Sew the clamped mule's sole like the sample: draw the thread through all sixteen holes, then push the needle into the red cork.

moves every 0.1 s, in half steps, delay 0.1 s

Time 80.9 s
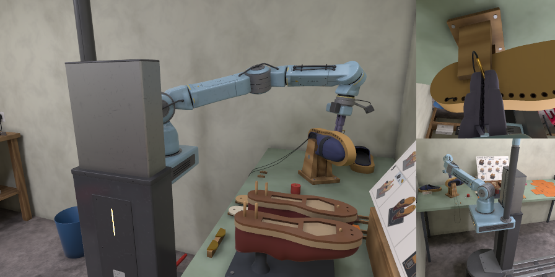C514 R618565499485599498513500401002e550515531

R466500496500500504500e490494535
R476500498
R488500497
hold
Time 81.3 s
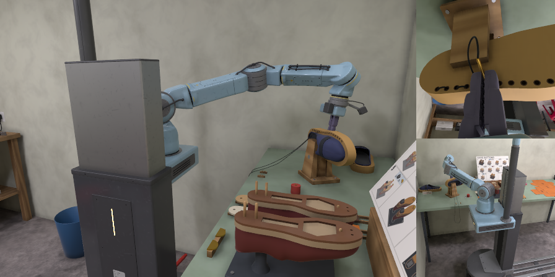C514 R613565499483599498513500401002e548514536

R500500500500500500510
R500500500500500500506
hold
hold
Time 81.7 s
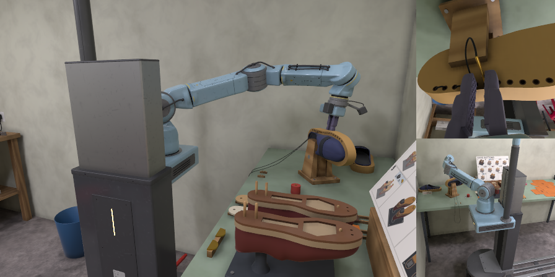C514 R613565498483599498513500401012e548514536

R500496502
R504478500500500496500
R502462496501500490500
R478466493499500488500
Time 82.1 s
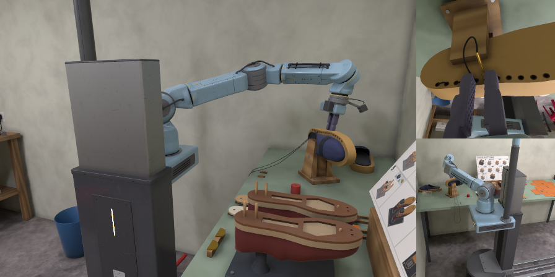C514 R613561498487599498513500401012e547511536

R450486491497500488500
R438498492495500492500
R440506492492500498500
R464524494
